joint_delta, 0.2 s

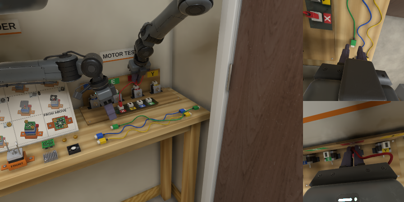R joints 60 45 -95 85 -29 -14 -101, 570 -200 102, 42 33 -85, 61 -79 0, 11. L joints 6 -5 -62 87 -9 -82 15, 272 -171 66, 12 -17 -98, -83 -56 0, 27. Torso joints 746. Base. Camera -428 -457 479, 88 16 -44, 16 -99 -2

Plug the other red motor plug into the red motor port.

R497495499492505501497489 L500500501500500500500500 B500500500
